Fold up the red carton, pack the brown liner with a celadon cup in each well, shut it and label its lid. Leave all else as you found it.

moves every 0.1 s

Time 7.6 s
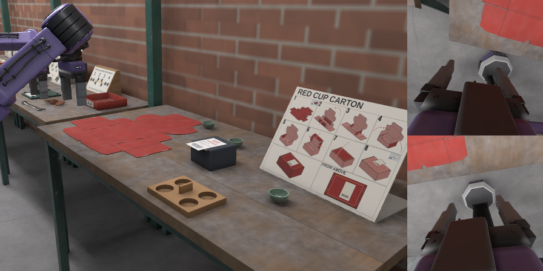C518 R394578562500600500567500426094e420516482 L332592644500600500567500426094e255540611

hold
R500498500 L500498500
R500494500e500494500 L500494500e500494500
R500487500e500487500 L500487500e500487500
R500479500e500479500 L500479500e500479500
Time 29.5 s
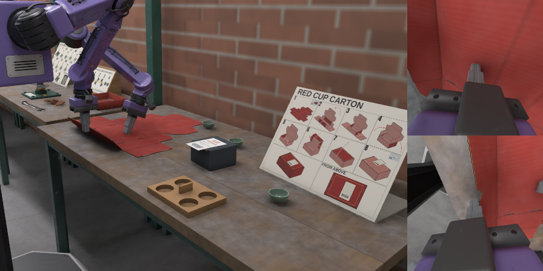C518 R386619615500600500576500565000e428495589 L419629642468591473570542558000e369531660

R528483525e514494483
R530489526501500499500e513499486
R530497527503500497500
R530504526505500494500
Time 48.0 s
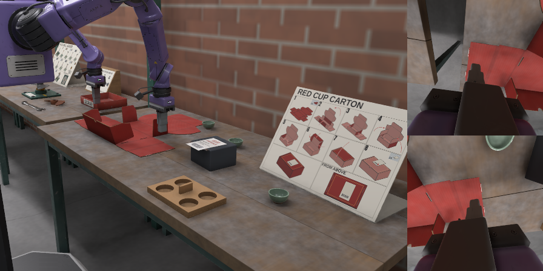C518 R461613595500600500564500423000e446489550 L372613703501600500564500423000e319494699

R499528457 L457529507
R498534471500500500500 L470534504
R498533485 L485534501
R499528493 L494528500e508517504
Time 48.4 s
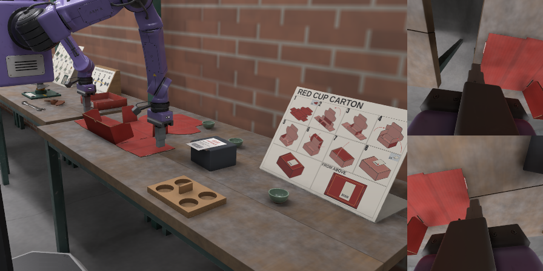C518 R461624585500600500564500423000e449493548 L362624704500600500564500423000e315498701

R499516498 L498516500e504512503
L499507499e500506502
R499501500 Le501500500
hold
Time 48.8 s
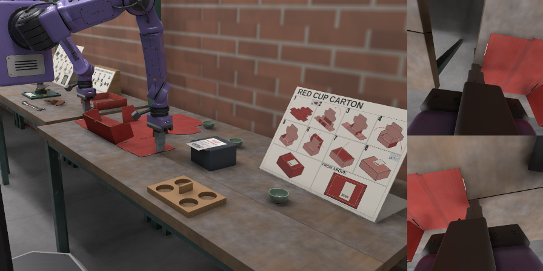C518 R460627584500600500564500423000e449496551 L362627704500600500564500423000e316501702

hold
hold
hold
hold
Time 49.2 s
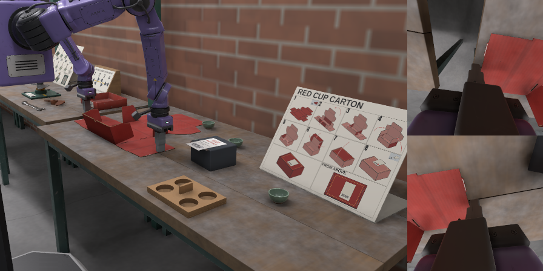C518 R460627585500600500564500423000e449496551 L362627704500600500564500423000e317501702

R500505501 L500505500
R500510503 L501510500
R500512504 L502512499
R499509504 L503509498
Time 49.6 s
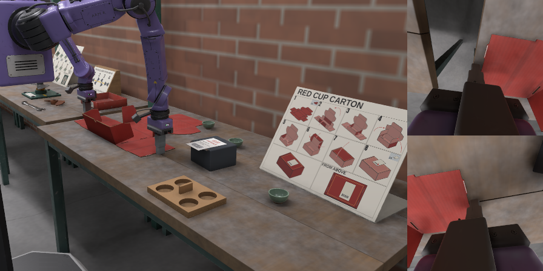C518 R460630585500600500564500423000e450498552 L362630704500600500564500423000e318503702

R498504504 L503504496
R496501504 L503501496
R495500504 L503500496
R497500503 L503500497
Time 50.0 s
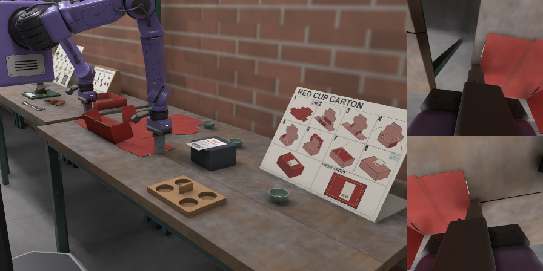C518 R460630587501600500564499423000e449499555 L363630703500600500564500423000e320503701

R498499502
R498498502 L502498498
R498494502 L502494497
R498490503e500494492 L503489497
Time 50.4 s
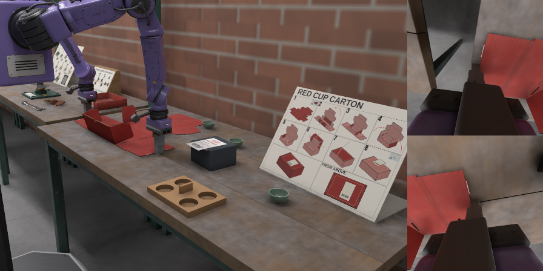C518 R459630587501600499564499423000e449498555 L363630703500600501564501423000e321503701

R496482505 L504482495
R494476507 L506476493
R491472509 L508472490e490483497
R490472512 L510472487
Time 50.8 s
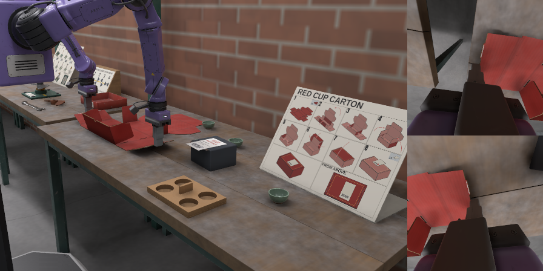C518 R458622588501600499564499423000e448492553 L365622701499600501564501423000e319497700

R488475515 L512475485
R487478516 L513478484
R489485514 L511485487
hold
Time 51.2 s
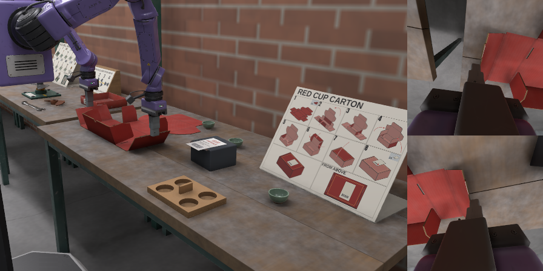C518 R454614593501600499564499423000e445486553 L368614697500600501564501423000e319492698

R503507497 L498507504
R512521486e511519490 L489521514
R517539480 L484539520
R516548482 L485548518e502535511
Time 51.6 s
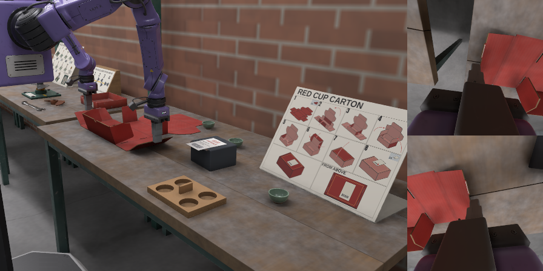C518 R458622588501600500564499423000e447491551 L364622701500600501564500423000e318496700

R508539491 L492539509
R501521499 L499521501
R496500504 L503500496
R495487505 L504488494
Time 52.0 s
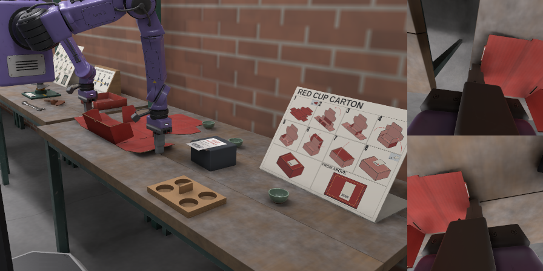C518 R459629587500600500564499423000e449498554 L364629702500600500564500423000e320502701

R493480507 L506480491
R491478510 L508477489
R488476514 L512475485
R485474518 L515474482e500483494
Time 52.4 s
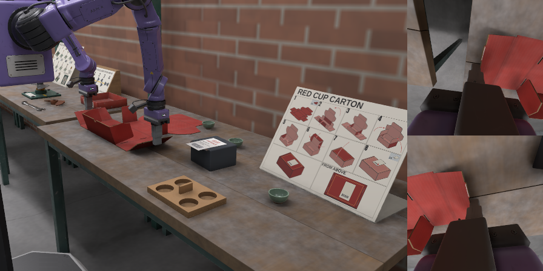C518 R457621590501600500564499423000e447492554 L366621699500600501564501423000e320497700

R481475523 L519475478
R479478525 L521479475
R477485528e491490513 L523485473
R476491529e491495518 L525491471
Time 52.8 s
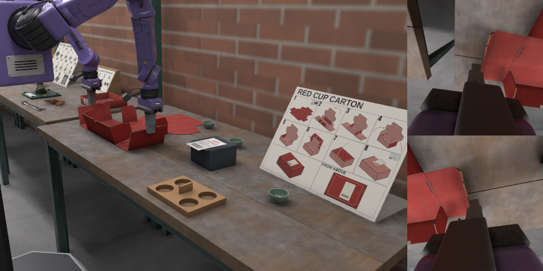C518 R450613598501600500564499423000e443486557 L373613691500600500564500423000e323491696

R476498529 L525498470
R476504529 L525504471
R477510528 L523511473
R478516526 L521516475e530512490
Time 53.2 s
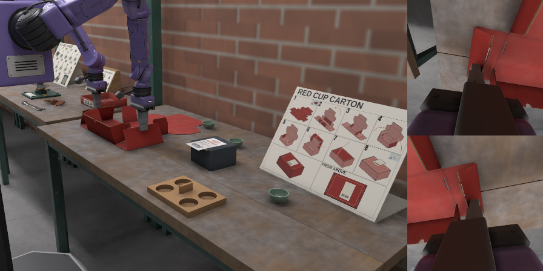C518 R442615608501600500564499423000e440486566 L381615681500600500564500423000e333491692

R481522522 L518521478e528517492
R484525519 L516525481
R488526514 L512526486
R492524510 L508524490
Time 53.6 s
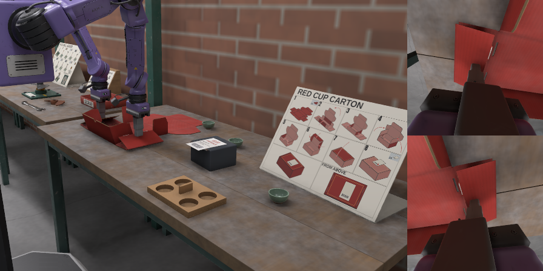C518 R436623614500600500564499423000e437492577 L386623675500600500564500423000e342497689

R496518505 L505517494
R498509502 L502509497
R502492498 L498493502
R506477493e506483480 L494478507
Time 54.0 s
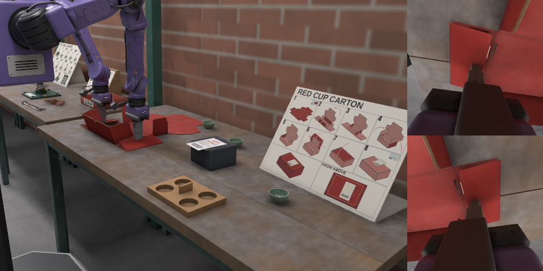C518 R436625615500600500564500423000e436495580 L387625674500600500564500423000e345500688

R512465485 L487465515e469476511
R519461477 L481461523
R526463468 L473462531
R531469463 L469469537
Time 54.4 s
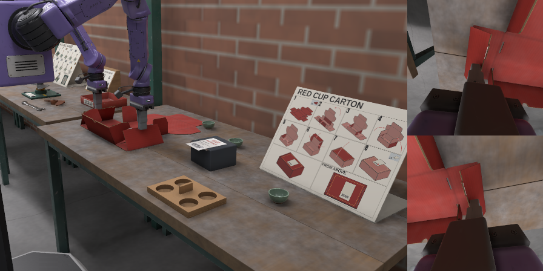C518 R443612607500600500564500423000e439486567 L380612682501600500564500423000e333491692

R530488463 L469488537e458495515
R526509467 L473509532e472509515
R517531479 L482530520e494521512
R508541491 L493541509
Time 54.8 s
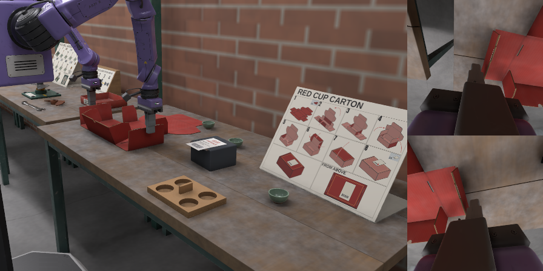C518 R450614597500600500564500423000e443486556 L372614692501600500564500423000e322492697

R501541499e507529521 L500541502
R499534502 L502534499
R499521501 L501520498
L500509498
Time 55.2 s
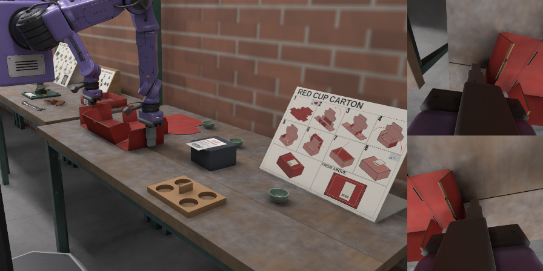C518 R451626597500600500564500423000e445495563 L372626692500600500564500423000e328500698

hold
hold
hold
hold
L500500500
